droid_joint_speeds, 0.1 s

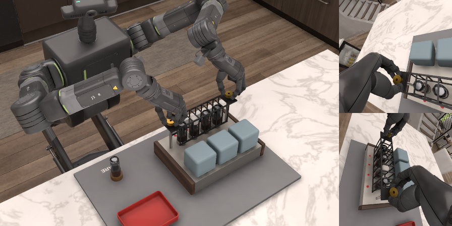R joints 121 26 -83 83 105 -73 6, 529 -12 188, 0 -1 -100, 56 83 -1, 16, tips 15 30 124, 25 62 126, 6 60 125, -10 41 57, -21 40 53. L joints 139 37 -107 93 86 -94 82, 552 217 189, 0 0 -100, -84 -54 1, 17, tips 15 -30 124, 24 -60 126, 6 -62 125, -10 -41 57, -22 -41 52. Torso joints 197. Base. Camera 1252 -613 1076, -57 47 -67, 64 77 -1

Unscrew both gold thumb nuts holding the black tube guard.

[-0.15, -0.11, 0.20, -0.30, 0.25, -0.25, -0.78, 0.98, -0.007, -0.100, 0.035, 0.014, 0.064, 0.025, 0.001, 0.049, 0.023, 0.000, 0.000, 0.000, 0.000, 0.000, 0.000, -0.04, -0.19, -0.01, -0.21, 0.06, -0.33, 0.50, 0.97, -0.016, 0.105, 0.040, 0.012, -0.055, 0.020, 0.003, -0.049, 0.023, 0.000, 0.000, 0.000, 0.000, 0.000, 0.000, 0.000, 0.000, 0.000, 0.00]
